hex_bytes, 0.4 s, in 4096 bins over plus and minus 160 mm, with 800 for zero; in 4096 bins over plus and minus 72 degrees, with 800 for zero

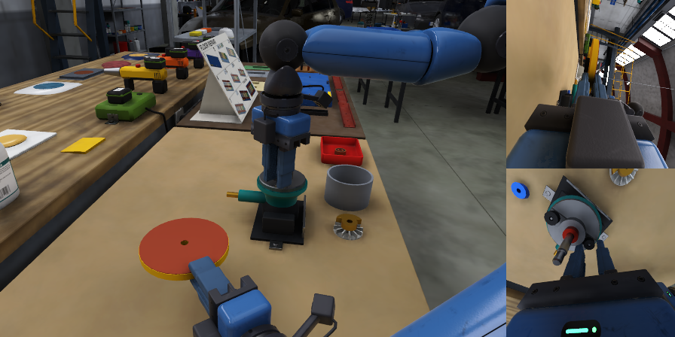R 48 294 560, 0 100 0, 65 0 -76, 25. L -60 321 342, -51 0 86, 0 -100 0, 10. Base. Camera 416, 1 44 90, 100 -1 0

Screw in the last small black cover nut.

81B849803800801444C0E800800800800800800FFF800800800
